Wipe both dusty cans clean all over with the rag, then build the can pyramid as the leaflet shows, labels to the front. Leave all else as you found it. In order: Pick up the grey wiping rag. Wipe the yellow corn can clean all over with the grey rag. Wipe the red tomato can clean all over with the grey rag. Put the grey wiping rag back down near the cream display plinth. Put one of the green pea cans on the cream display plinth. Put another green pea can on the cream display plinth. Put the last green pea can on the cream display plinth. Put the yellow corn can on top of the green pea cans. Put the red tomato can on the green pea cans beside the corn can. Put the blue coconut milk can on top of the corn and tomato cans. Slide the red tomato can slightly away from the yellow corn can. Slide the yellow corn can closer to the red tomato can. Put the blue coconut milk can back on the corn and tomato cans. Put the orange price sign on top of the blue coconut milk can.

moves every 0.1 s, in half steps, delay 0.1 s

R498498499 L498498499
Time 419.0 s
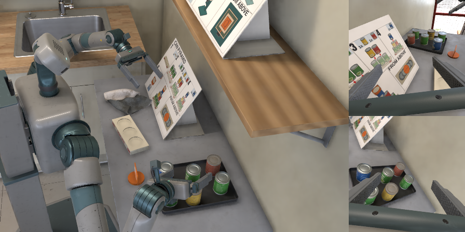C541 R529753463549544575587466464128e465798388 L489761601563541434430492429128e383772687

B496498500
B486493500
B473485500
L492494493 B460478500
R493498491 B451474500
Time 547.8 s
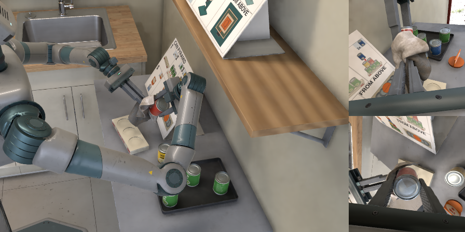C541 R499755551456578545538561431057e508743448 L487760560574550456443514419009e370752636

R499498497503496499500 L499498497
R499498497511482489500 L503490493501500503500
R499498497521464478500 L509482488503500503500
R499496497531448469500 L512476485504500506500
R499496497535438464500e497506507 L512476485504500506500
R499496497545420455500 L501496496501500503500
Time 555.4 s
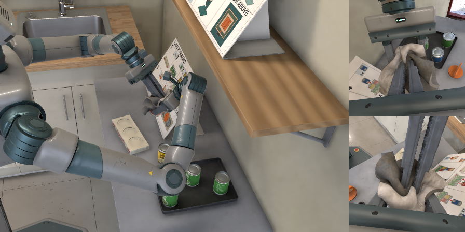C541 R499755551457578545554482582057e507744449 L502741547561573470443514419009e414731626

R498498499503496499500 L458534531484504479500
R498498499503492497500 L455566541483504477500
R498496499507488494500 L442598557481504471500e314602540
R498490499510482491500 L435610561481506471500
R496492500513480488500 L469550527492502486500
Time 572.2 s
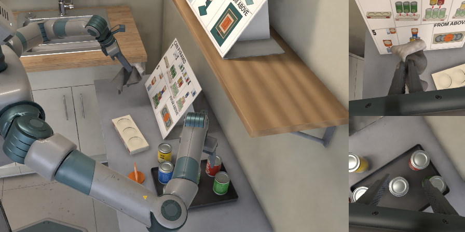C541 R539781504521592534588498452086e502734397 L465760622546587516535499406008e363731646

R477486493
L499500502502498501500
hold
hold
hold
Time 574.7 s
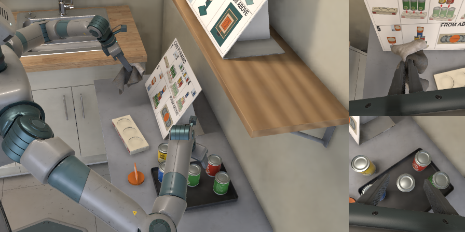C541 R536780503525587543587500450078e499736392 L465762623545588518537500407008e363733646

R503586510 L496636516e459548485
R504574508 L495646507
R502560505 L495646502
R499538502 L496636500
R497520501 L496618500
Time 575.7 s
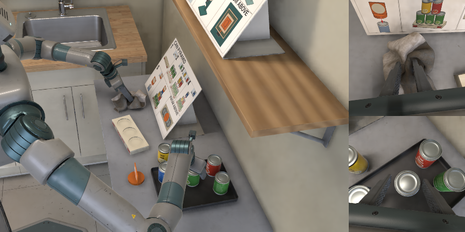C541 R537797505525587543587500450078e497743394 L465806626545587518537500407048e353749639

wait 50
L498500499
hold
L497500501
hold
hold
R498498499500498500460 L498498499500500500497
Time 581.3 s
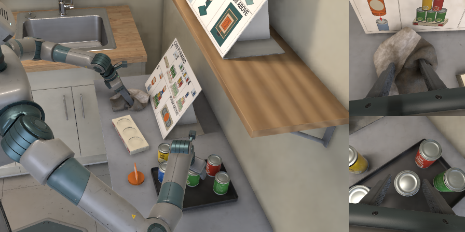C541 R537797504525587543587500450078e497743394 L464807626545588518537500407061e353749639

R498498499500498500460 L498498499500500500509
R500498500500500500460
R498498499500500500490
R498480499500500500490 L493490497
R498446499501500498490 L480474490
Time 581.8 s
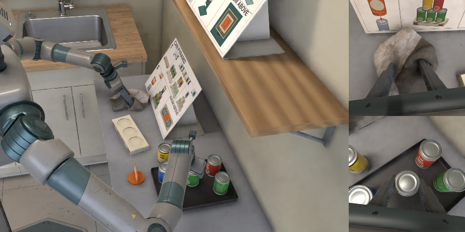C541 R537797504524587543587500450057e497742394 L464807626545588518537500407060e353749639

R497404501 L461450483
R492370505 L441426476
R471368521 L420416474503510499500
R439392548 L398420475506524500500
R409430573 L382426477510546502500
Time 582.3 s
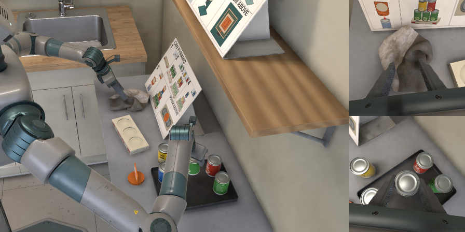C541 R534777507525587543587500450057e501736396 L453794622546587518534501406060e344741642

R388464593e531520599 L375428481515564501500
R382486599500502500500e527530610 L382422484517582500500
R385500598 L397416485520594499500
R390504594 L418416486520594497500
R390508595 L447436489516570497500
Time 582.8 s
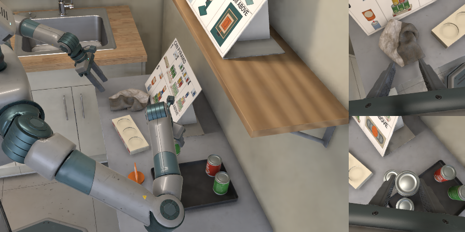C541 R512773525525587542586499449057e506741417 L432780619551586503483513402060e318714645

R386510600 L471460491
R384512606502502501500
R382514610
R382516612e477534658
R382518612502502501500e482506656 L499498497
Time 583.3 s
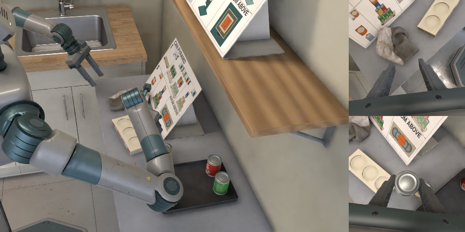C541 R491776546526587542586500449057e504750446 L428775619551586497467517407060e313707644

R386522611e480492651
R396532602500502500500e482478639
R417550580e477494600
R444562554e476512559
R469550527e480520525
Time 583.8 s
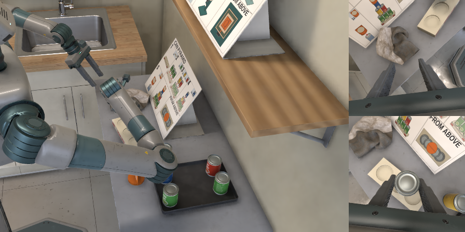C541 R472784565526587542585499447057e501749470 L428776619551586497467517407060e313707644

R486530510e486516510
Re495506502
hold
hold
hold
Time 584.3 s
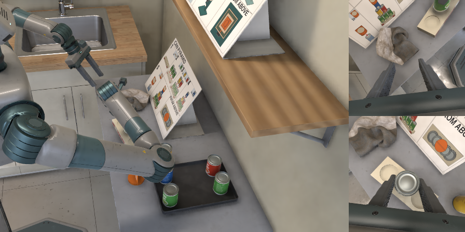C541 R470788567526587542585500448057e499751471 L428775619552586497467517407060e313707644

R496506499
R496514500
R496522500
R498522499
R499518497
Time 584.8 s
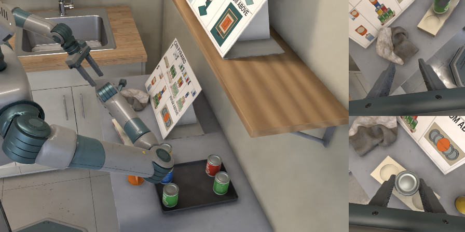C541 R470791567526587542585500448057e498752470 L428775619551586497467517407060e313707644

R499512497
R499506497
R499504497500502500514
R499500497500502500512
hold
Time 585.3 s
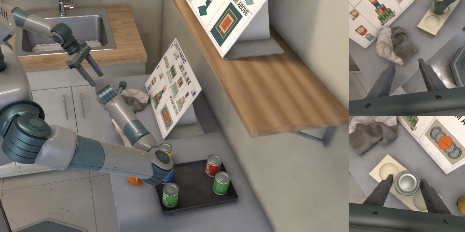C541 R470793567526587542585500447069e498753470 L428775619552586497467517407060e313707644

hold
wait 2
R499484497
R498464495
R494430487e518462515
R496402475500502500517e537424516
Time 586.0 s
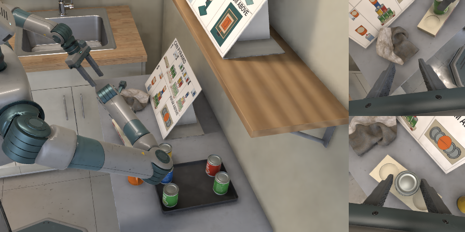C541 R470791567526587542585500447069e498752471 L428775619551586497467517407060e313707644

R525398456500518500500e554394503
R562412438500536500500e564374483
R602446421500554500500e562388455
R630476414499566502500e556398436
R645498409499574502500e540436427
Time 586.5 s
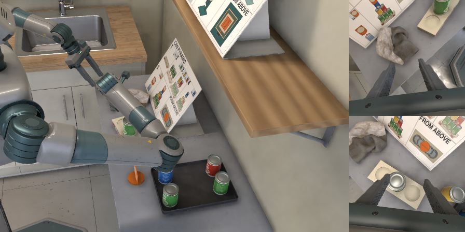C541 R479775558534587537574500432086e509731467 L428776619552586497467517407060e313707644

R650508407499576502500e531446428
R647512403500578500500e525452433
R648510401498580499500e522458436
R645508398498580499500e520450441
R643508397500580500500e514462445
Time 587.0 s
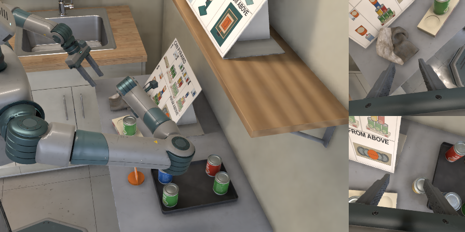C541 R508777540546587515531501405086e515722453 L428775619552586497467517407060e313707644

R640506394500580500500e510476446
R636506393500582500500e509468452
R635504390500582500500e508470456
R633504390500582500500e506474466
R629502388500582500500e503488469
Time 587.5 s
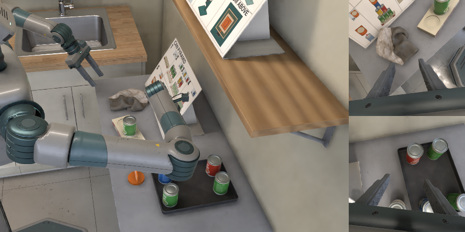C541 R535779520547588489476500403086e517715443 L428775619552586497467517407060e313707644

R627502387500582500500e501496479
R621500387498582499500e500496487
R609500396499576497500
R578500422499554497500
R543498454501530498500
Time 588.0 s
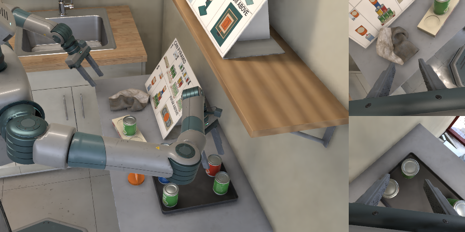C541 R559779500534588466430499429086e517714439 L428775619552586497467517407060e312707644

R516498480501512498500
hold
hold
hold
hold
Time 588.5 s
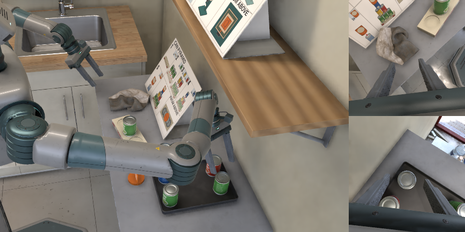C541 R562779496531588463423500436086e517714439 L428775619551586497467517407060e312707644

hold
R503530491500500500492
R508562484
R510584480
R511582481
R508572484
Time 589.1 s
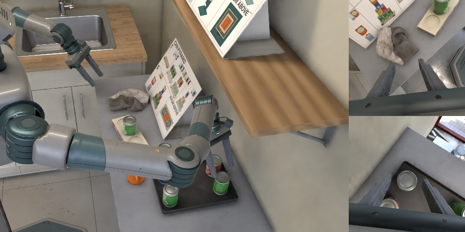C541 R563788494531588463423500436078e516720439 L428775619551586497467517407060e312707644

R507556486
R503538491
hold
hold
hold
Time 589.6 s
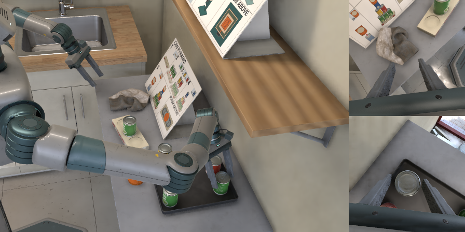C541 R565797493531588463423500436078e515723438 L428775619552586497467517407060e312707644

hold
hold
R499498497500500500460
R499498497500500500460
R499498497500500500460
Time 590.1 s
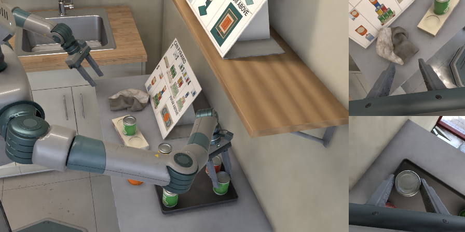C541 R565797493531588463423500436057e515723438 L428775619551586497467517407060e312707644

R499498497500500500490
R499478497500500500490
R497444497500500500490
R490402503500494500500
R477372517500482500500
R453376540500460500500
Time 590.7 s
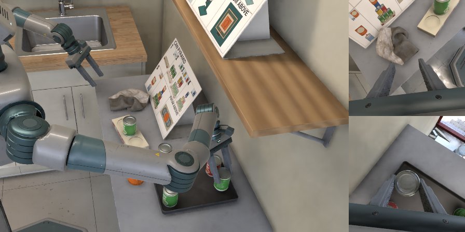C541 R564786493532588464425500433056e516718436 L429775619551586497467517407060e312707644

R429404565500438500500
R410436586500420500500
R397460598498410499500e504474501
R391472602500404500500
R388478606499402502500
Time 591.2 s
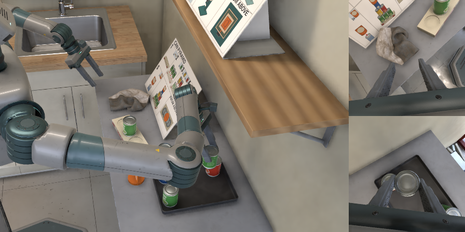C541 R548773509546587484466500406056e517711435 L428775619551586497467517407060e312707644

R386482605499402502500
R385484607499402502500
R383484608500402500500e502488522
R381486607502402501500e502488524
R379486606502402501500e501486530
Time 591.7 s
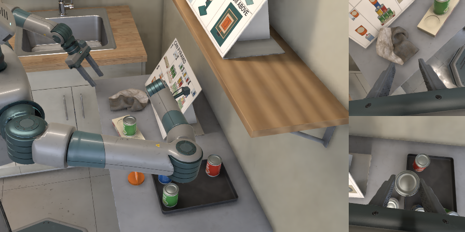C541 R526770530547587514531499405056e518708438 L428775619551586497467517407060e313707644

R378488604501402503500
R378488604499402502500
R378490604499400502500
R376490603502400501500e496494550
R374492603502402501500e496494556
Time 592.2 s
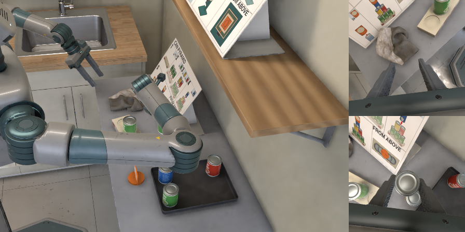C541 R503768550528588539582499443056e518707446 L428775619551586497467517407060e313707644

R373492600502402501500e495490564
R374496598502402501500e492494574
R374496596502402501500e487496585
R374494596501402503500e485494591
R375498594501402503500e479498601
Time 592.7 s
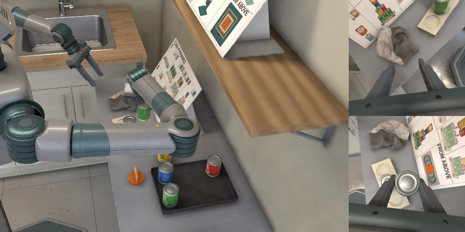C541 R479768569498588547600500505056e516705460 L428776619551586497467517407060e313707644

R376500592502402501500
R392526579504412501500
R418568555504430501500
R448602525504454501500
R477616504502474501500
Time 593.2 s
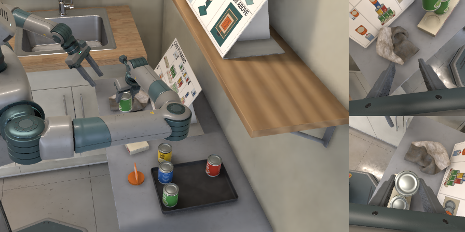C541 R460776584473588540582500557056e510711478 L428776619551586497467517407060e313708644

R493596491
R499560491
hold
hold
hold
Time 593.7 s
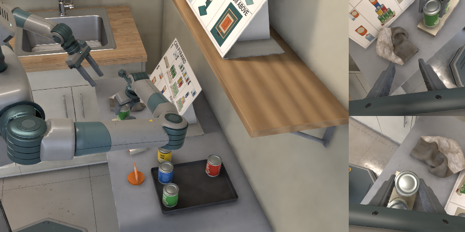C541 R459788583471588538580500561056e509720478 L428775619552586497467517407060e313708644

R499498497
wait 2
R503506493
R504514489502500501500
R507522488
R503522491
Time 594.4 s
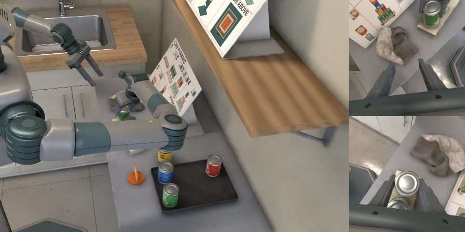C541 R460791582470587539580500561056e509721477 L428775619552586497467517407060e313708644

R502518494
R500514496
hold
R499502497500500500514
R499500497500500500512
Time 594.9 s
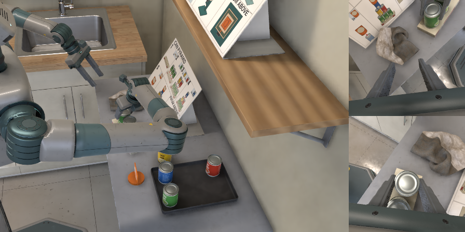C541 R460793582470587539580500561070e509723476 L428775619552586497467517407060e313708644

hold
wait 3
R499484497
R502466494
R516442474500502500500
R532428448500506500517e527452446
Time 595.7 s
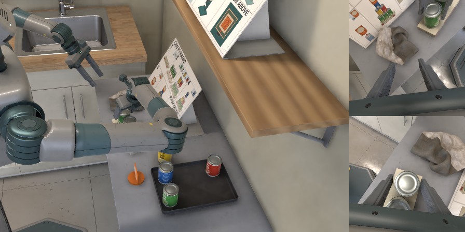C541 R460791582470587539580500561068e510721476 L428775619551586497467517407060e313708644

R549436414500510500500e535450411
R563452387500516500500
R570476368500520500500
R573486361498522499500
R575494357498524499500
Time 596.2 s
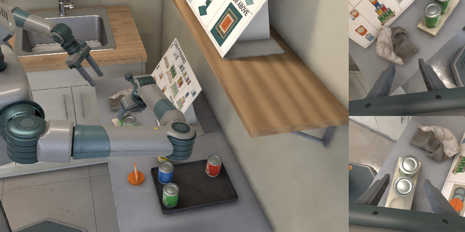C541 R471781564474587542585500553085e516714453 L428775619552586497467517407060e313707644

R573496356498524499500
R573496356498524499500e497486337
R573496355498524499500e487482341
R572494354498524499500e477480338
R572494354497524501500e468482341
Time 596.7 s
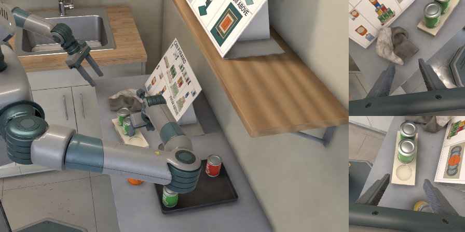C541 R486781537482588545592499539085e516711421 L428775619552586497467517407060e312707644

R570494353497524501500e458482343
R570494353497524501500e448482346
R570494353498524499500e440480352
R570494353498524499500e433480360
R568494352498524499500e426478366
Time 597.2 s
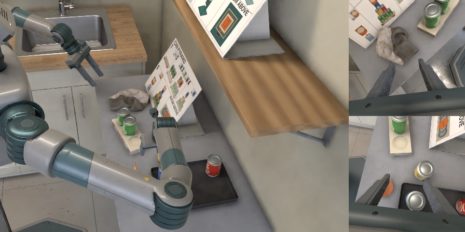C541 R500780509489588546597500523085e505708390 L428775619552586497467517407060e313707644

R567492354498524499500e422476373
R564492357498524499500
R559492370498522499500
R541494407498516499500
R522496446
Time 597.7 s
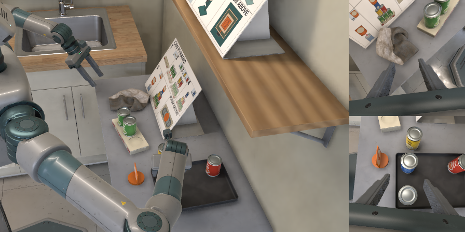C541 R513779482497588547600500507085e490704368 L428775618552586497467517407060e313707644

R508498478
hold
hold
hold
R495532502500500500492
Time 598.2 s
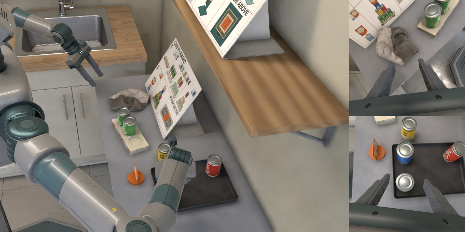C541 R515778477498589546600500505085e489703367 L429775619551586497467517407060e313707644

R493564506
R492588510499500502500
R497586509
R497574507
R497560503
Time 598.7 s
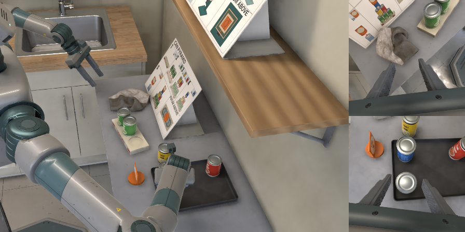C541 R514791479497589546600501505077e491708370 L429775618551586497467517407060e313707644

R497538503
R497520501
L498498499
hold
hold
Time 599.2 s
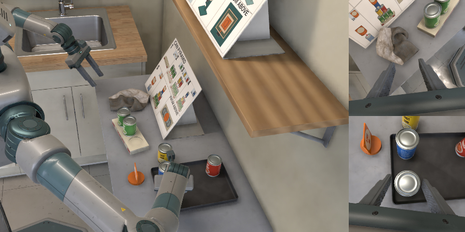C541 R514797479497589546600500505077e492710371 L428775618551586497467517407060e313707644

hold
R498498499500500500460
R498498499500500500460
R498498499500500500460
R498498499500500500490
R498478499500500500490
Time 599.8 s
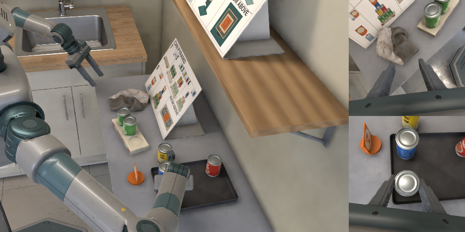C541 R514797479497589546600501505057e492710371 L428775618551586497467517407060e313707644

R498444499503500499490e495478492
R498402506e493466489
R496368518e500458496
R487366546500502500500e520466520
R477388583e549474559
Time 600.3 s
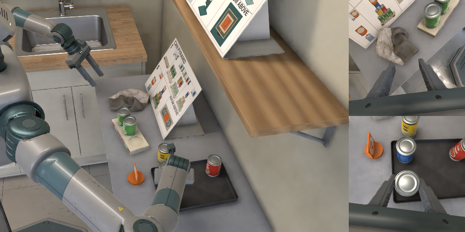C541 R514783480498588547600500505057e492705370 L428775618551586497467517407060e313707644

R466420620500502500500e571486595
R458448642500502500500e583496621
R448468651501504498500e584500636
R439484652503504499500e578506646
R430496649503506499500
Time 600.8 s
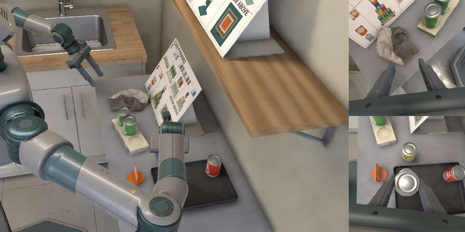C541 R507770504499589546600500503057e506703391 L429775619551586497467517407060e313707644

R423508644502506501500
R416520639502506501500
R411530635502506501500e539536670
R407542630502506501500e527544668
R403552622503506499500e514550668
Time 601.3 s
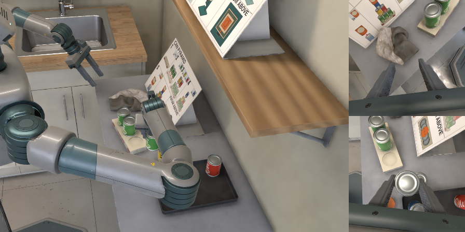C541 R492774532501589546600500499057e516709423 L428775619551586497467517407060e313707644

R411562606503506499500e500566647
R431572583e491570616
R452566555
R474544529
hold
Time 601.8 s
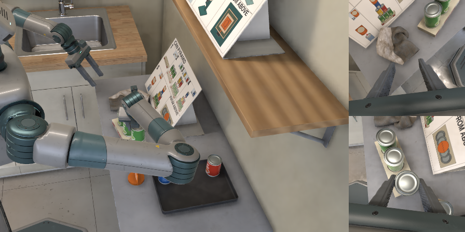C541 R478786551502588547600500496057e516720445 L428775619551586497467517407060e313707644

hold
hold
hold
R497510501497500501500
R494520504
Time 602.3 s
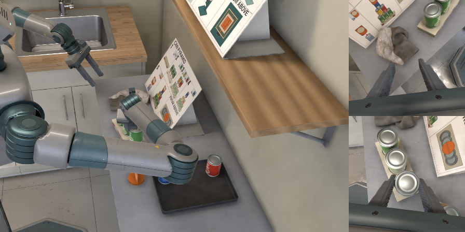C541 R477788552502588547600500496057e515721445 L428775619551586497467517407060e313707644

R494526504
R495526502
R498520499
R499514497
hold
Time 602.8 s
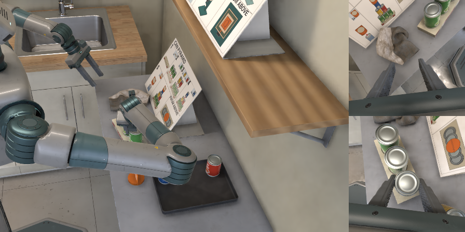C541 R477793553502589546600500496057e514725447 L428775619551586497467517407060e313707644

R499502497500500500514
R499502497500500500512
hold
hold
hold
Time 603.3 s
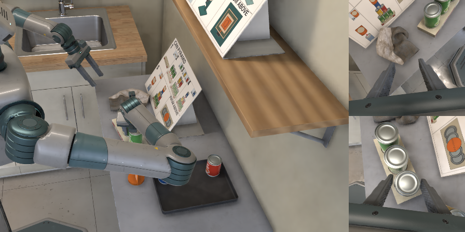C541 R477794553502589546600500496069e514725447 L428775619551586497467517407060e313707644

hold
R499484497
R500464496
R505430487500502500500e511454493
R516410474501504498517e515436478
R549424448503512499500e513442437
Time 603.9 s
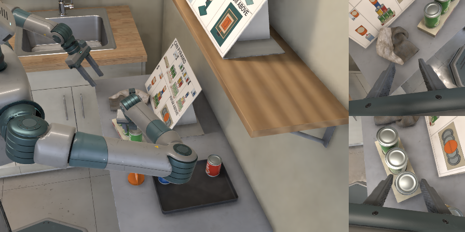C541 R477786552502589546600500495070e516720446 L428775619552586497467517407060e313707644

R582456422504520500500e506464393
R608486399504526500500e497486360
R620498391506528500500e488490350
R618500388505528498500e481492352
R609498396505526498500e476486369
